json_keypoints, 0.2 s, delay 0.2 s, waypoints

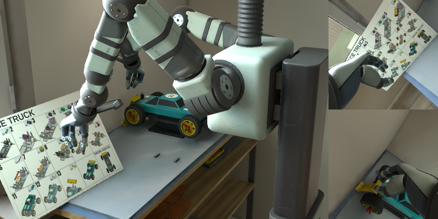R 657 -332 191, 31 2 -95, -6 -100 -4, 17, tips 12 25 104, 20 54 106, 5 54 105, -8 34 56. L 445 259 212, 0 0 -100, -98 18 0, 27, tips 13 -19 105, 20 -59 106, 5 -59 105, -8 -34 55. Base. Camera -378 1216 772, 47 -82 -35, -87 -49 -1
{"right": {"points": [619.8, -334.1, 305.2, 657.8, -313.7, 191.7, 655.7, -350.5, 190.4], "thumb": [12.5, 24.6, 104.4], "index": [20.1, 54.4, 105.8], "middle": [5.4, 53.9, 105.1], "ring": [-8.4, 34.1, 55.6]}, "left": {"points": [445.0, 259.0, 332.4, 422.1, 263.4, 212.4, 468.7, 254.8, 212.5], "thumb": [12.9, -19.2, 104.8], "index": [20.5, -59.0, 105.6], "middle": [5.3, -59.4, 105.4], "ring": [-8.4, -33.7, 55.1]}, "base": [0.0, 0.0, 0.000]}

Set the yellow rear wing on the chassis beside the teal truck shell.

{"right": {"points": [614.2, -333.3, 315.9, 649.6, -311.4, 201.8, 650.0, -348.8, 200.9], "thumb": [12.0, 24.8, 104.8], "index": [20.2, 54.6, 105.3], "middle": [5.4, 54.6, 105.4], "ring": [-8.4, 34.2, 55.4]}, "left": {"points": [444.9, 259.1, 332.5, 422.3, 263.7, 212.3, 469.0, 254.7, 212.6], "thumb": [13.0, -19.0, 104.8], "index": [20.4, -58.8, 105.5], "middle": [5.2, -58.8, 105.3], "ring": [-8.4, -33.6, 54.7]}, "base": [0.0, 0.4, 0.000]}
